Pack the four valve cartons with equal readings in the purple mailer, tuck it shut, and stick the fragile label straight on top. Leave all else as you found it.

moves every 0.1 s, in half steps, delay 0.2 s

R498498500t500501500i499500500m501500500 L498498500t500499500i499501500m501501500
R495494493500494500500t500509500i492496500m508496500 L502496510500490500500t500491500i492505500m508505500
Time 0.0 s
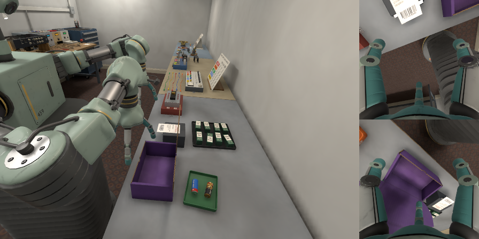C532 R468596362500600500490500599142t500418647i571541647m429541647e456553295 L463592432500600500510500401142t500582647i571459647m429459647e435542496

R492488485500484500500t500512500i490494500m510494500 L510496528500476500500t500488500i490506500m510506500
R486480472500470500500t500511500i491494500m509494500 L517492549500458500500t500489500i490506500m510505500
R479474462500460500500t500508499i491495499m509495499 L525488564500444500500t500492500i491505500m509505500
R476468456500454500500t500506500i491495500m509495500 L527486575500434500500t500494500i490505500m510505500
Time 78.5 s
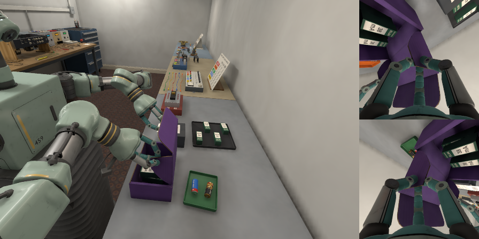C532 R489599346569568523468500595002t500488646i503506646m493502646e447565264 L493599393567568471540500592002t500511646i504493646m493498647e457580476

R496496472500456500500t500497500i503501500m498501500 L496498516500532502500t500502500i503499500m498498500
R498494470500456500500t500497500i503501500m497502500 L498498522500538500500t500503500i503499500m497498500
R498492466500458500500t500491500i511505500m491507500 L500498528500542500500t500508499i510496500m491494499
R498486462500460500500t500481499i518508500m484511500 L502494532500542500500t500518499i518493500m484490500e450518554
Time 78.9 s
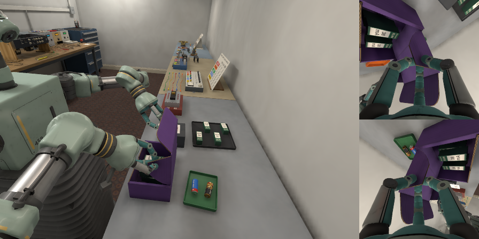C532 R488598342561569539446500584008t500484647i506508646m491503646e436570251 L492599395561568459556500583007t500515647i506492646m491496647e451584484

R492476460500468498500t500472498i524511500m478514500 L504490536500542500500t500527498i524490500m479486500
R486466458502476498500t500473499i526513500m475515500 L504486538500540500500t500533498i526488501m476485501
R486460454504478500500t500476500i526513500m475515500 L498476540500532500500t500527500i526487501m475485500
R494460452508472500500t500488501m483511500 L492468544498524500500t500513501
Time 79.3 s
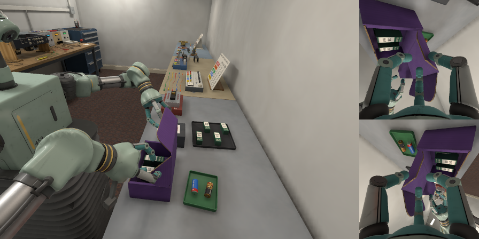C532 R487595335552568552429500570057t500457646i528518646m471516646e426572243 L493598401547568445576500565056t500541646i528483646m471484647e442586493

R510468462514468500500t500495501i511505500 L492460548496522500500
R524480476518466500500m496503500 L500460548492526500500
R534490488520466500500 L516468536486532502500i502499499
R538492492520466500500 L530480520482534502500
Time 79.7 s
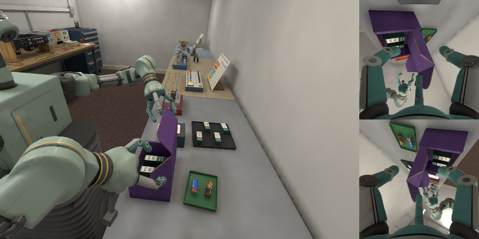C532 R488589328540564565417495556091t500446647i546526646m454526647e420574239 L492591410538567436585501552091t500555646i546474647m454474647e435585499

R540492492522466498500 L536490506480536502500
R538492490522466498500 L538492502480534502500
R536492490522464498500 L538492502480534502500
R536492492520464498500 L538490504478534502500
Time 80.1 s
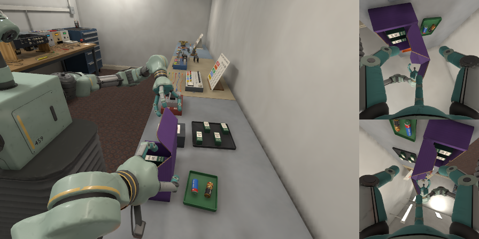C532 R496587326522552582406488532092t500446647i546527646m453527647e425579242 L499588412518558420595509528092t500554647i547473646m454473647e438587497

R538492492520466498500 L538492502478534502500
R536492494520468500500 L538492502478534502500
R530492494520472500500 L538492502480534502500
R524492496516476498500 L536492502480534502500
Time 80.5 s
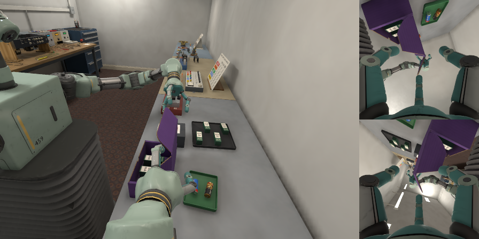C532 R502586325503541591401485509092t500446647i546527646m453527647e435582250 L506587412498546411599513505092t500554647i547473646m454473647e445589489

R516494496510484498500 L530492500482530502500
R508496498506490498500 L524492500486524500500
L514494500490514500500
L506494500494508500500
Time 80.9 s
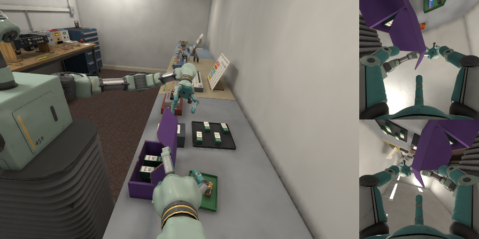C532 R506585325494535594401486499092t500446647i546527646m453527647e441582256 L511586412482536409598515487092t500554647i547473646m454473647e455585478

hold
hold
hold
hold
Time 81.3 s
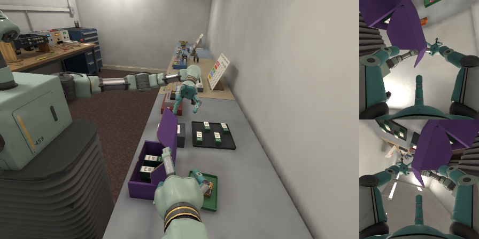C532 R506585325494534594401486498092t500446647i546527646m453527647e441582257 L512585412479534408597514483092t500554647i547473646m454473647e457584476

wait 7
R490506528496498498500 L488506474504504496500
R486514554492496494500 L482514450506506492500
R482518566490498494500 L478518436508508492500
R482514558490500498500 L478514442508504494500
R482508544490504502500 L478510456510500500500
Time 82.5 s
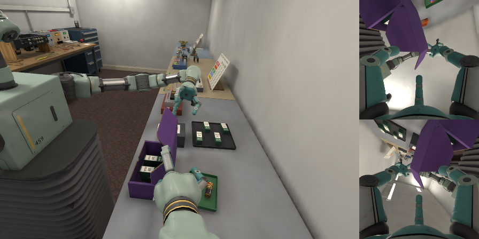C532 R504588332493538592401489497092t500446647i546527646m453527647e442583258 L510588405477538410597512480092t500554647i547473646m454473647e457586474

R482504534488508506500 L478506468512494504500
R482502528488510510500 L478502478512492506500
R480502526488510510500 L478500480512490508500
R480502528486508508500i500501500 L478502480512492506500
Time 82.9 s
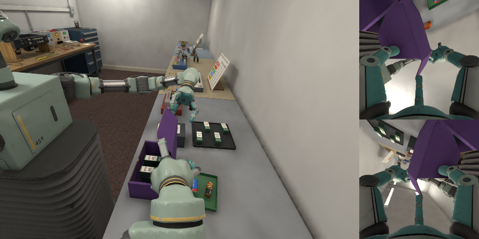C532 R501590339495545589401485502092t500446647i547526646m453527647e442582257 L507590399479544413598514483092t500554647i547473646m454474647e457587475

R480502530486506504500 L478502478514492504500
R482502532486504498500 L476502474514494500500i499500501
R480502532486504492500i499500501 L476502472514496494500
R480502530486502488500 L476500472512498490500
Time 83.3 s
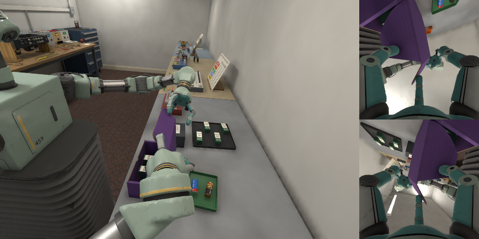C532 R499591343497551586402482507093t500446647i548527646m453527647e442580257 L503591395481550415598518489093t500554647i548473646m454474647e456587476

R480502524488502486500e500486500 L478500474510498486500
R478504516492500484500i498499500e494488492 L478502482506498484500i497501500
R476504508496500482500i498499500m501501500e486498484 L476504492502500482500e498510504
R472508504498500480500i497499500m501502500 L474506498500500482500i496501500e486514518
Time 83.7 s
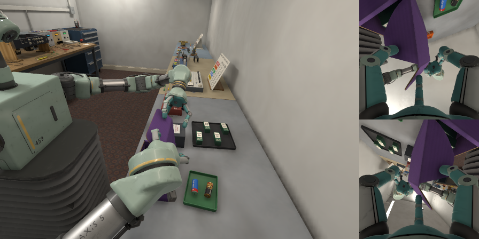C532 R496592348502558581401490510093t500446647i548528647m453526647e442577257 L500592390486557419599512492093t500554647i549472647m454474647e456587477

R474504504498500478500 L476502500498500482500e484510520
R474510504498500478500 L476506502498500482500i496501500e482518520
R474510504498500480500m502502500 L476506502498500480500e482518520
R476510504500500480500 L476506502498500480500
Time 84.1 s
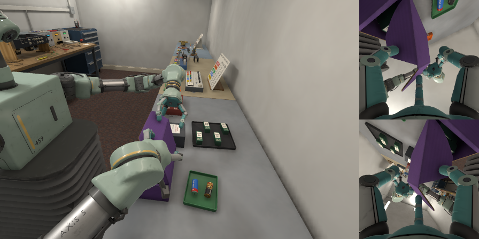C532 R491593349511559580401505510093t500446647i547527647m452526646e438578253 L495593390493559419600499491092t500554647i548473647m454474647e453589481

R476508504498500480500 L476508500498500480500
R476510502498500480500 L476508502498500482500
R476512502498500478500i499500500 L476508502498500482500
R476514502498500478500m502502501 L478508502498500482500i497501500
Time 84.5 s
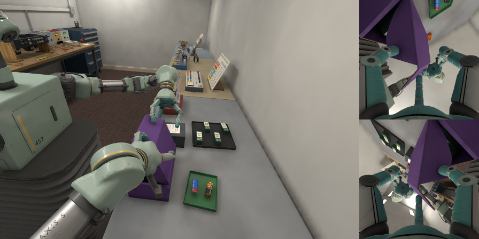C532 R488595349518558579402516510092t500446647i546527647m453527646e434580249 L492595390500558419599488492092t500554647i547473647m454474647e449592485

R476512502498500478500m503502501 L478510500496500480500
R478512504498500480500 L480510500496500480500
R478514504498500480500m503502500 L480512500498500480500
R480516504498500480500i499500500 L480512500498500482500i497502500
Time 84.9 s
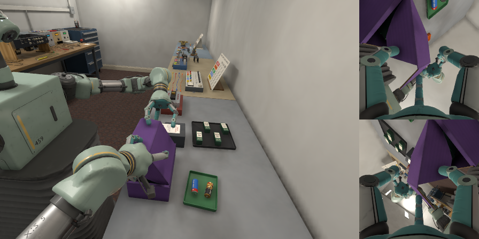C532 R484598350526556579405529510092t500446647i546527647m453527647e430582246 L488597391507557418597476492092t500554647i547473647m454474647e444595489

R480516502498500480500 L480512502498500482500
R480516502498500478500i500501500 L480512502498500482500
R480514502500500480500 L480512502498500480500
R486508502500498486500 L480514500498500480500
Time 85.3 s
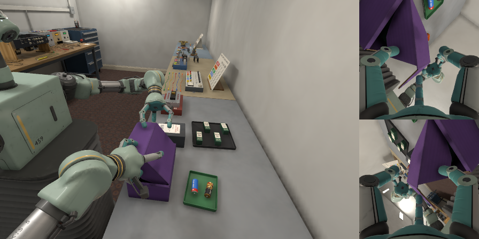C532 R480601350533553578410543509092t500446647i546527647m453527647e427584244 L485600391515554417592463492092t500554647i547473647m454474647e440598492

L482512500498500482500
L488508500498500488500
Ri499500500 Li499500500
Rm502501499
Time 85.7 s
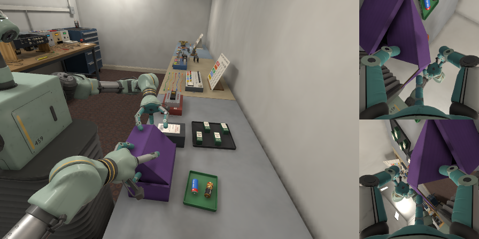C532 R479602350536551578413548509093t500446647i547527647m454528647e425585243 L482602391521552417588453493091t500554647i545474646m454474647e436600495

Li500499500
hold
Ri498499500m501500500 L498496500
R498498500496498504500 L498480504506498504500i500499500
R498498500492496508500 L500462510514498506500i500498500
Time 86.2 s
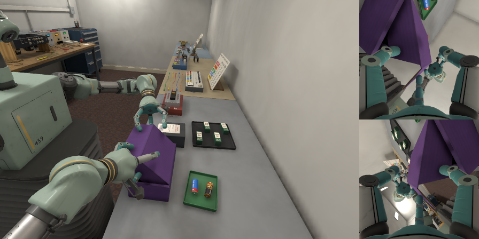C532 R479602350536551578413548509093t500446647i547528646m454528646e425585243 L482602392521551417588452493091t500555647i546474646m454474647e436600495

R498498500486494512500i498499500 L504444512522496510500
R498498498482492514500 L512442510528496514500i499499501
R496496498480490516500 L526462496532494518500
R496496498480488518500 L542488480536494520500i501501500
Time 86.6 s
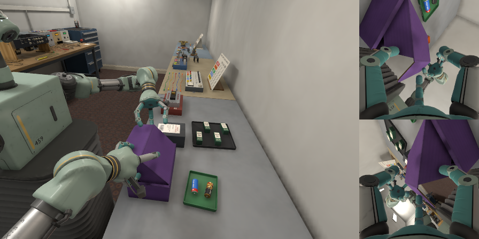C532 R479602350529559575409542502093t500446647i547527646m453527646e428581245 L483595394519562424590458489092t500555647i546472646m454474647e442590493

R498496498480488518500i500500501 L552510466538494520500
R498498498480490518500i501500500 L556516462538494518500
R498496498480490518500m502500501 L556520462538494518500
R496496498480490518500 L556520462538494518500
